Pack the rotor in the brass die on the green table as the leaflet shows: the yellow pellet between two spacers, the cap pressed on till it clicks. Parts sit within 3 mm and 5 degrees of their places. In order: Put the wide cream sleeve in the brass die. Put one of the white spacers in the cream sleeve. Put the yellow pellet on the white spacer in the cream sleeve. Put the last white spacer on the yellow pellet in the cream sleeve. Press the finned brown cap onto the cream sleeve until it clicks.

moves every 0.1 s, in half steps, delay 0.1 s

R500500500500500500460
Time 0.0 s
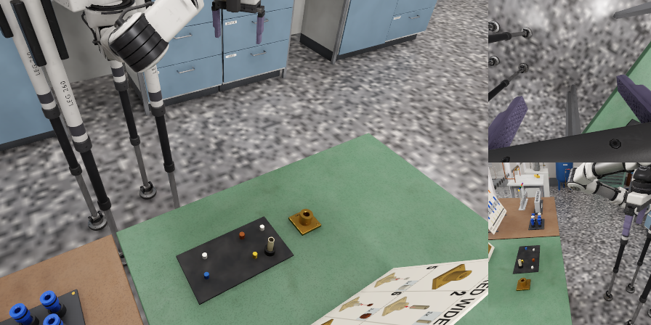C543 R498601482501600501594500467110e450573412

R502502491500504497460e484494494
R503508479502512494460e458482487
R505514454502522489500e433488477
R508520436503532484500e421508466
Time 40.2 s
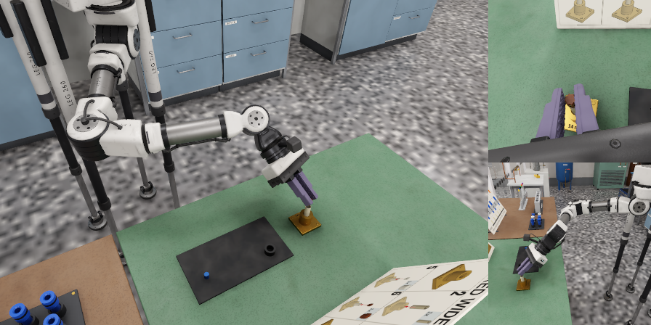C543 R543655382560563451437500422013e418622399

R500510500
R500510500
R500510500
R498510499
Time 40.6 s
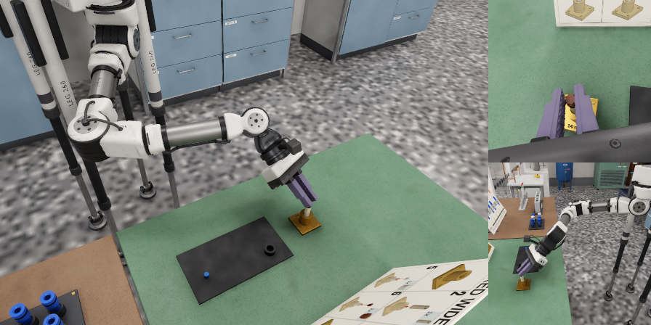C543 R543657382560563451437500422013e418623400

R498508499
R500508500
R500508500
R500510500
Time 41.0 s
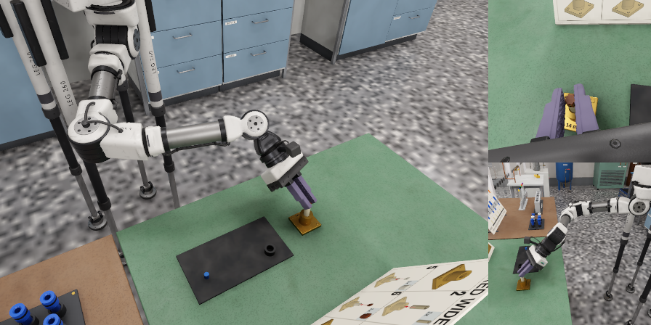C543 R543659382560563451437500422013e418624400

R500512500
R500514500
R500514500502500501500
hold
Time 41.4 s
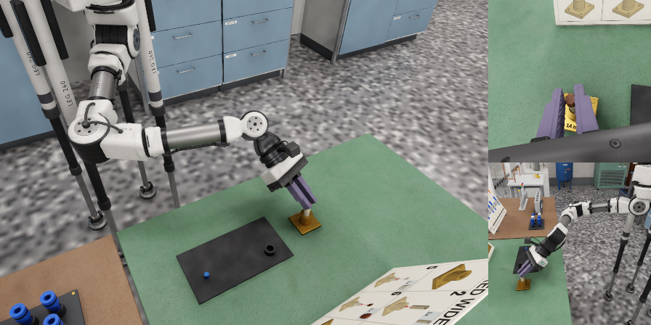C543 R543659382561562451437500422013e418625400

hold
R500508500
R500502500502500501527e500488497
Re500488497
hold
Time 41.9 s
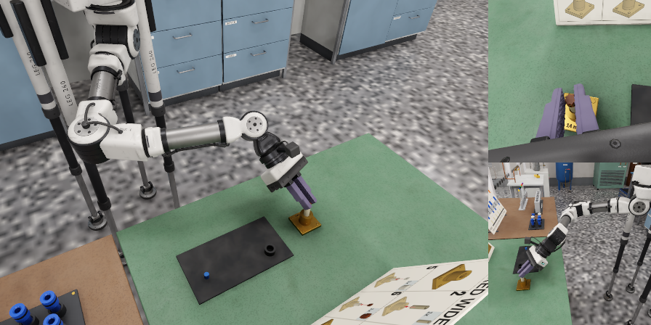C543 R543659382561562451437500422013e418624400

hold
R500498500
hold
R500498500
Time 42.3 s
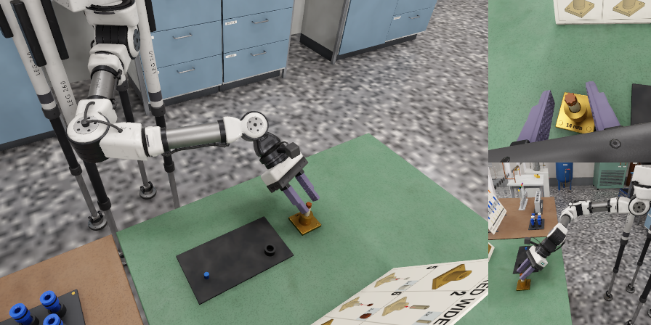C543 R543659382561563451437500422040e418624400

R495490503
R489480509
R478466516
R470458522
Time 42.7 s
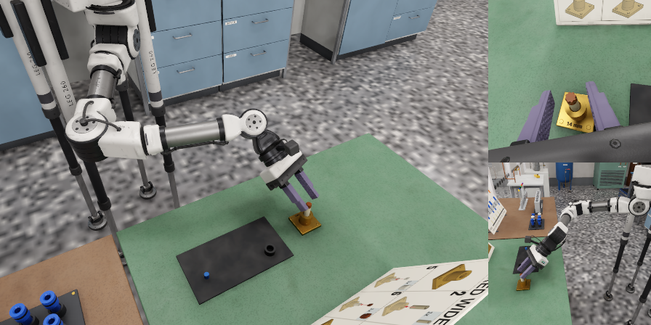C543 R542657383561563451438500422040e417623399

R461450530
R456450536
R454456535
R461464530
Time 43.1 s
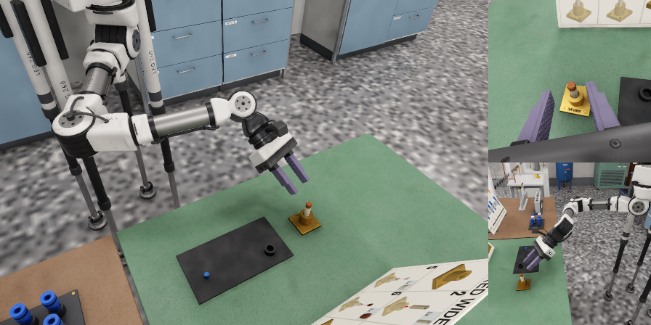C543 R535648388561562451437500422040e411619399

R473476522500500503500
R483484514
R491492508
hold
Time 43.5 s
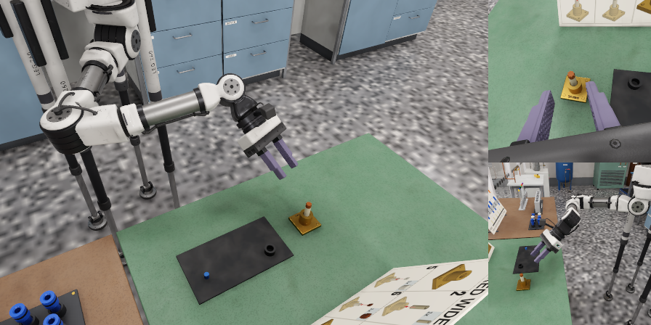C543 R529642393560563451437500422040e407616398

hold
hold
hold
hold
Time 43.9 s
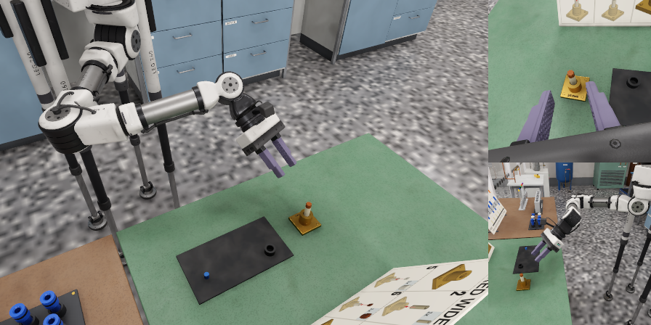C543 R529641393560563451437500422040e407616398

hold
hold
hold
hold
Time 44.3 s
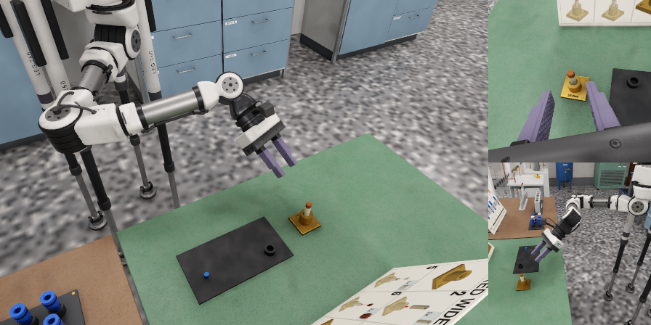C543 R529642393560563451437500422040e407616398

done
